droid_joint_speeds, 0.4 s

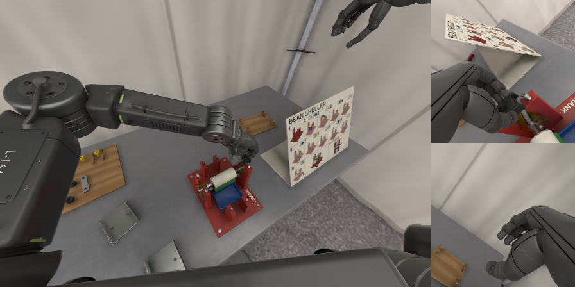R joints 109 71 -68 92 95 -75 5, 531 -361 1226, 28 10 -96, 90 33 29, 35, tips 12 15 104, 18 63 105, 3 63 105, -11 64 102, -23 65 92. L joints 100 13 -104 110 73 -43 37, 398 -132 927, -1 0 -100, -35 94 0, 21, tips 13 -25 104, 17 -58 105, 4 -58 105, -10 -56 102, -24 -55 92. Torso joints 669. Base. Camera 130 -9 1335, 64 -6 -77, -9 -100 0

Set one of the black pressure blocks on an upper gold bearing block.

[0.00, 0.00, 0.00, 0.00, 0.00, 0.00, 0.00, 0.56, 0.000, 0.000, 0.000, 0.000, 0.000, 0.000, 0.000, 0.000, 0.000, 0.000, 0.000, 0.000, 0.000, 0.000, 0.000, -0.04, 0.00, -0.02, 0.00, -0.08, 0.03, 0.03, 0.92, 0.000, 0.000, 0.000, 0.000, 0.000, 0.000, 0.000, 0.000, 0.000, 0.000, 0.000, 0.000, 0.000, 0.000, 0.000, 0.000, 0.000, 0.000, 0.000]
